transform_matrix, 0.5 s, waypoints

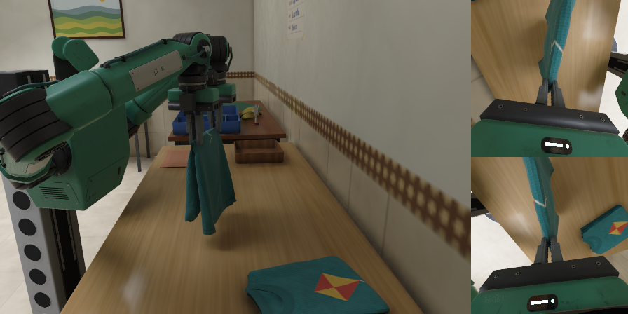R 514 -200 293, 0 1 -100, 100 -10 0, 7. L 527 -52 290, 0 0 -100, -100 9 0, 8. Base. Camera 765 -989 497, -18 94 -29, 98 19 -2
right matrix: 0.096 0.995 0.003 0.514 0.995 -0.096 0.006 -0.200 0.006 0.002 -1.000 0.293; gripper: 0.007
left matrix: -0.086 -0.996 -0.001 0.527 -0.996 0.086 0.003 -0.052 -0.003 0.001 -1.000 0.290; gripper: 0.008
base: 0.000 0.000 0.000

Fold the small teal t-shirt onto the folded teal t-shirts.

right matrix: -0.162 0.987 0.004 0.524 0.987 0.162 0.011 -0.251 0.010 0.005 -1.000 0.294
left matrix: 0.169 -0.986 -0.002 0.496 -0.986 -0.169 0.008 -0.105 -0.008 0.000 -1.000 0.291; gripper: 0.006
